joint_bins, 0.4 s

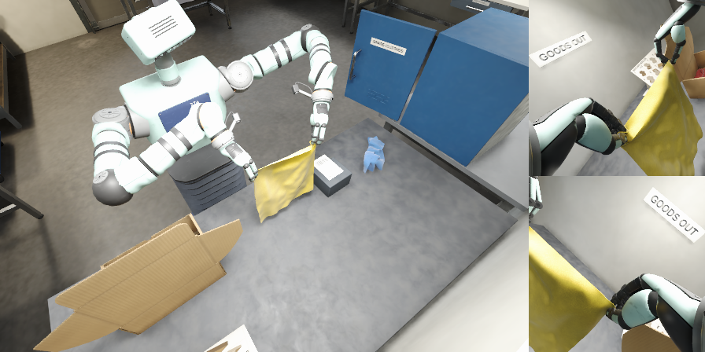R joints 96 34 -60 114 92 -119 133, 452 46 328, 20 14 -97, 98 6 21, 0, tips 13 36 103, 18 47 104, 4 45 104. L joints 49 101 -32 119 121 -47 24, 452 274 329, 13 -30 -94, -86 43 -26, 0, tips 12 -35 103, 17 -45 104, 4 -46 104. Torso joints 295. Base. Camera 884 -138 925, -54 28 -79, 54 84 -7

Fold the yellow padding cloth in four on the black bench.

129 128 126 132 130 126 134 0 128 128 128 128 128 128 128 128 128 124 134 129 132 129 134 126 0 128 128 128 128 128 128 128 128 128 128 128 128 128
